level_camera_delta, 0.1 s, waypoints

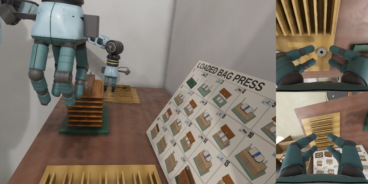R -112 103 315, 0 100 0, 1 0 100, 25, tips 19 -21 130, 19 21 131, -19 21 131, -19 -21 131. L -119 291 978, -7 100 -4, 10 -3 -99, 31, tips 19 23 109, 19 -23 109, -19 -23 109, -19 24 109. Base. Camera 333, 3 27 96, 100 -10 0

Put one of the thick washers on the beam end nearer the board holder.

R500500499500500500501i500500500m500500500r500500500 L499506500500500500499t500501500i500500500m500499501r500499501 B500500500
